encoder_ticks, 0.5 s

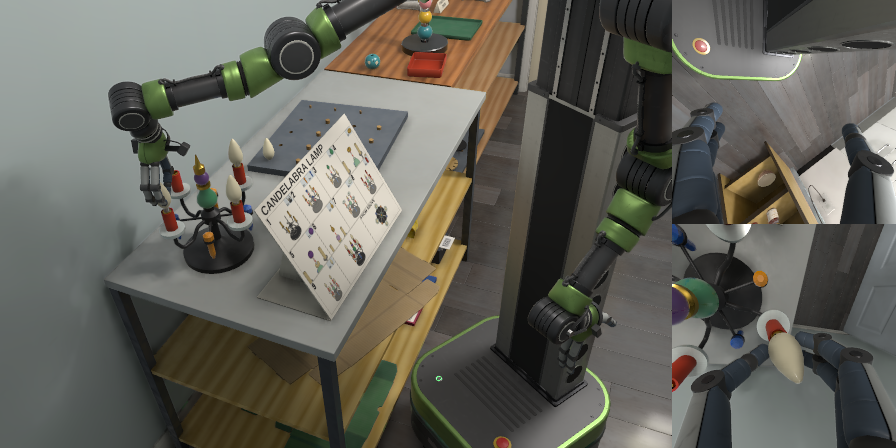R joints 17 61 25 -25 -97 -68, 722 -441 1020, 14 17 -97, 63 74 22, 26, tips 0 -23 145, 12 20 146, -12 20 146. L joints 1 -26 71 -1 -109 -1, 20 222 665, -39 0 -92, -92 0 39, 126, tips 0 75 145, 12 -74 147, -12 -74 147. Torso joints 721. Base. Camera 943 753 1810, -38 -69 -62, -84 53 -7
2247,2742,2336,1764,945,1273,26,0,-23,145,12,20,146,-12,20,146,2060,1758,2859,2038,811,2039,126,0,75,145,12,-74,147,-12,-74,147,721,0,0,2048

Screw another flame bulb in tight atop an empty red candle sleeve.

2249,2686,2443,1756,1078,890,40,0,-31,145,12,28,146,-12,29,146,2060,1757,2859,2038,811,2039,126,0,75,145,12,-74,147,-12,-74,147,721,0,0,2048
